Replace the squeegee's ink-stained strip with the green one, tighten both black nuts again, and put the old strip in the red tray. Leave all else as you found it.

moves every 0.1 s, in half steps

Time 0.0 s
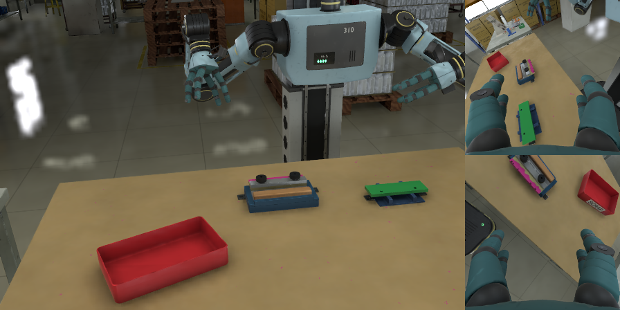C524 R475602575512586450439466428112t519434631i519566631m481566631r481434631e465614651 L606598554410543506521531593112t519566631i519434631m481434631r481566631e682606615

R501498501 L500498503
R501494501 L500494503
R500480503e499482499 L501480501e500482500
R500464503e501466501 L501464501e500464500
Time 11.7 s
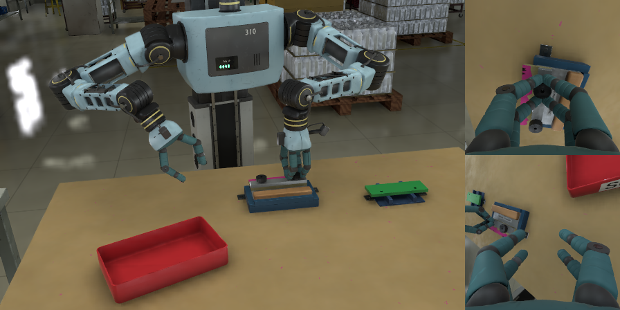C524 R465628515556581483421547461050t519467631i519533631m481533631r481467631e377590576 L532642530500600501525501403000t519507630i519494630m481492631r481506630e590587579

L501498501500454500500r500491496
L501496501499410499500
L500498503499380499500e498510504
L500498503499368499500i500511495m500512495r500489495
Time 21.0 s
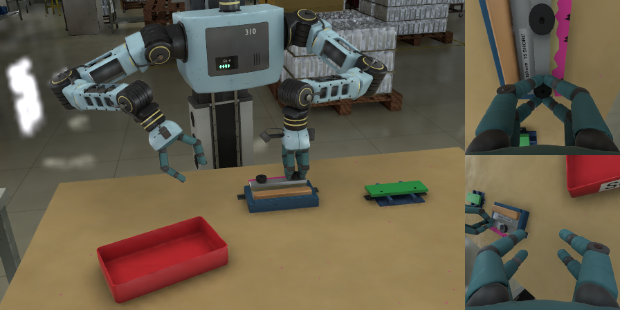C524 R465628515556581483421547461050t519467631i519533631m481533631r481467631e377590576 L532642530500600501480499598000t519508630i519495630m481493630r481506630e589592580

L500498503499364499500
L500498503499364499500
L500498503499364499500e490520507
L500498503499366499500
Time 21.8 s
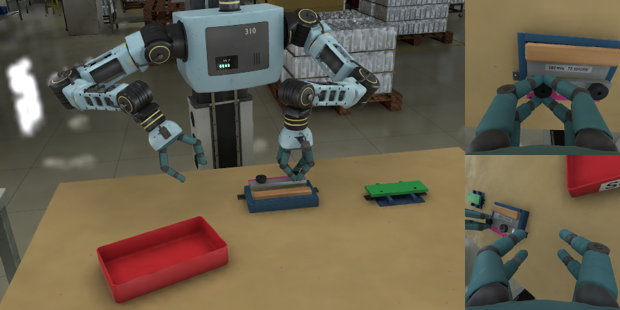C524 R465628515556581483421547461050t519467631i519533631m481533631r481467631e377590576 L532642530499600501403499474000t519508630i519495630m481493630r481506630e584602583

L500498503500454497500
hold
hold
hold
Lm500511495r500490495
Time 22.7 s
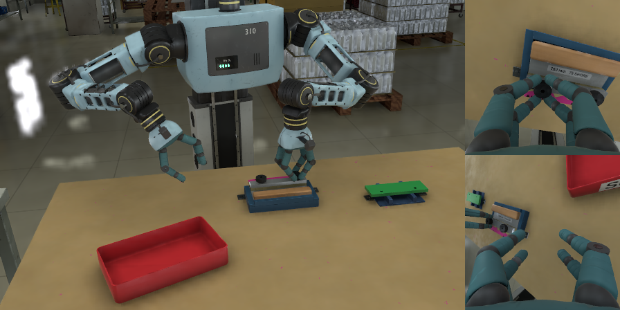C524 R465628515556581483421547461050t519467631i519533631m481533631r481467631e377590576 L532642530500600501403500475007t519512631i519489631m481489631r481511631e584602583

L501498501500624503500t500507501i500491501m500491501r500509501
L503498503500634503500t500503500i500496500m500496500r500504500
L501498504500636503500m500499500r500501500e516470491
L503498503500636503500t500499500
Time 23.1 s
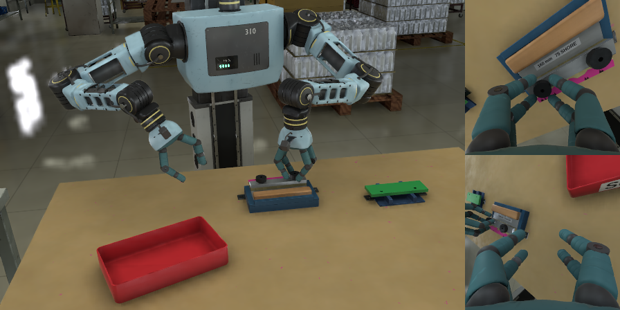C524 R465628515556581483421547461050t519467631i519533631m481533631r481467631e377590576 L532642530500600502415499553017t519517631i519483631m481483631r481517631e587597582

L501500501500636503500m500501500r500499500
L501500501500638503500
L500498503500638503500
L501498501500638503500e506476492
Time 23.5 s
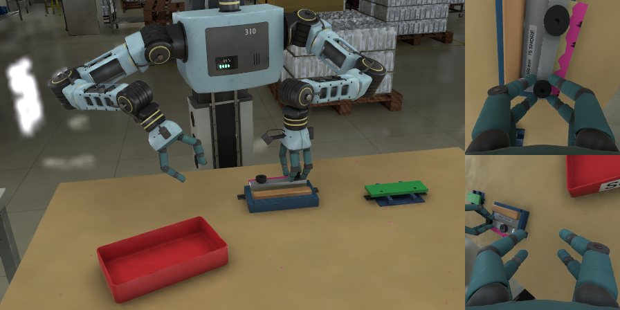C524 R465628515556581483421547461050t519467631i519533631m481533631r481467631e377590576 L532642530500600502482498598016t519516631i519483631m481484631r481516631e588593580

L501498501500636503500
L501500501500636503500
L501500504501636501500
L501498501500638503500e503476492
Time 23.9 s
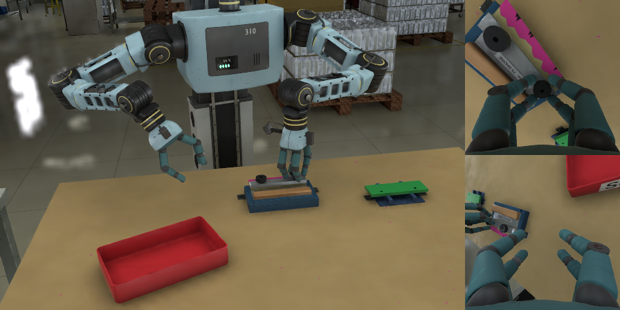C524 R465628515556581483421547461050t519467631i519533631m481533631r481467631e377590576 L532642530500600502561498579016t519516631i519483631m481484631r481516631e589589579

L501498501501638501500
L501498501500636503500
L500500503500636503500
L501500504500636503500
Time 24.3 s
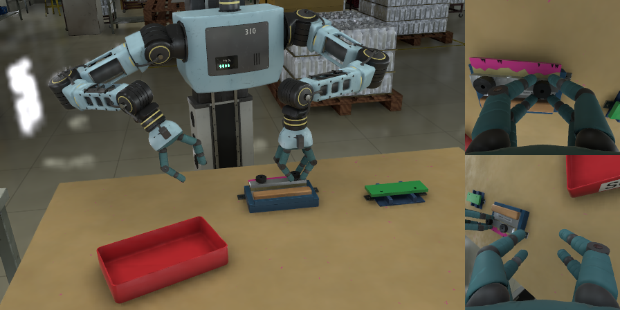C524 R465628515556581483421547461050t519467631i519533631m481533631r481467631e377590576 L532642530500600502600499508016t519516631i519483631m481484631r481516631e590586578

L501498501500638503500
L501498501500638503500e503478494
L501498501500638503500
L501498501499636501500
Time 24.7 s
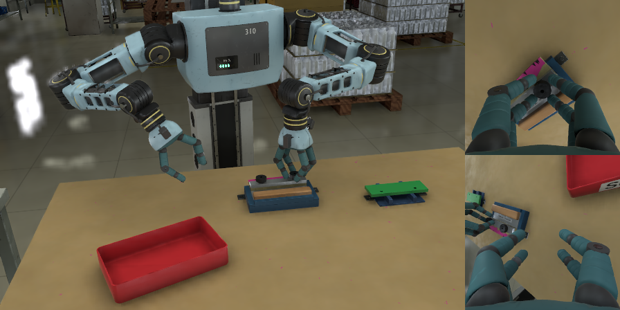C524 R465628515556581483421547461050t519467631i519533631m481533631r481467631e377590576 L532642530500600501573501431016t519516631i519483631m481484631r481516631e591583578

L501498504499636501500
L500500503500638503500
L500500503500638503500
L501500501500638503500
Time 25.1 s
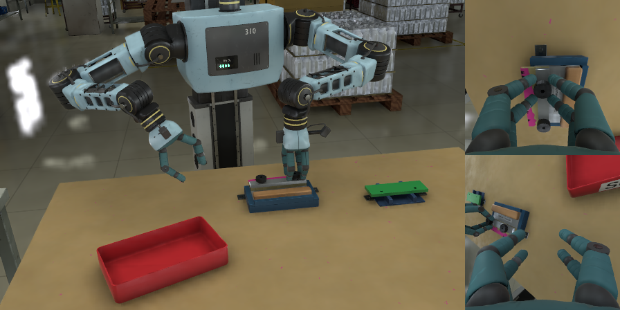C524 R465628515556581483421547461050t519467631i519533631m481533631r481467631e377590576 L532642530500600501498501400016t519516631i519483631m481484631r481516631e591581577

L501498501499636501500e502482496
L503498503499628501500
L501498501499590501500
L503500503500546500500
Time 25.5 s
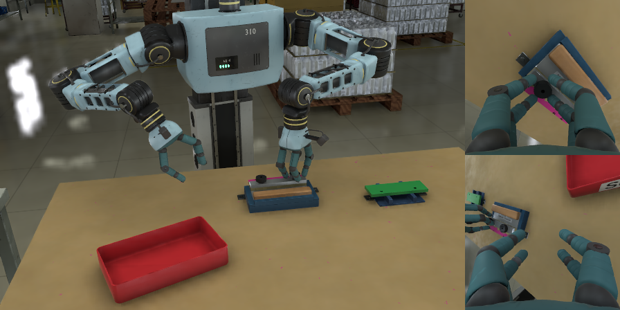C524 R465628515556581483421547461050t519467631i519533631m481533631r481467631e377590576 L532642530500600501435501424016t519516631i519483631m481484631r481516631e592578577

hold
L500498503
L500498503
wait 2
Lt500495500i500505500m500505500r500495500
hold
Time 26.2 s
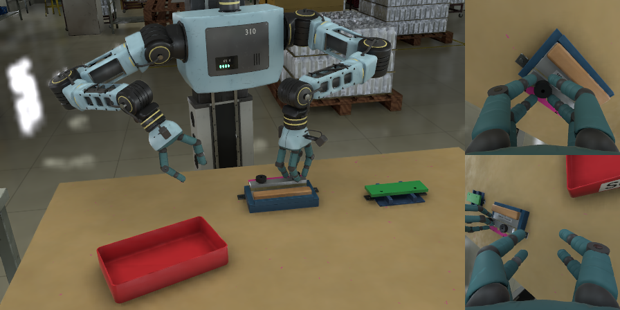C524 R465628515556581483421547461050t519467631i519533631m481533631r481467631e377590576 L532642530500600501433501426014t519515631i519484631m481485631r481515631e591578577

L501500501500496500500t500495500i500505500m500505500r500495500
L501498501500492500500t500495500i500505500m500505500r500495500
L501498501500486500500t500495500i500505500m500505500r500495500
L501498501500480500500i500505500m500505500r500495500
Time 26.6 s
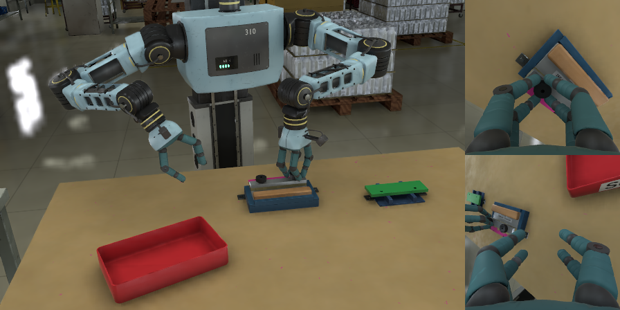C524 R465628515556581483421547461050t519467631i519533631m481533631r481467631e377590576 L532642530500600501436501423003t519509632i519490631m481490632r481510632e591578577

L503500503500456500500t500500499i500505500m500500499r500494500
L503500503500420500500t500496498i500503498m500505498r500496498
L503500503499386499500t500493497i500508496m500510496r500492496
L500500503499370499500t500490496i500511494m500515494r500488493e499508501
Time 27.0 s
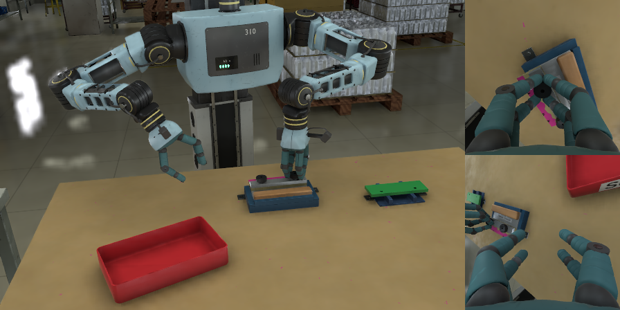C524 R465628515556581483421547461050t519467631i519533631m481533631r481467631e377590576 L532642530500600501473501404000t519508631i519493631m481491631r481508631e591580577

L500498503499366499500t500491496i500512494m500515493r500487493
L500498503499364499500r500488494
L501498501499364499500
L501498501499364499500m500512494
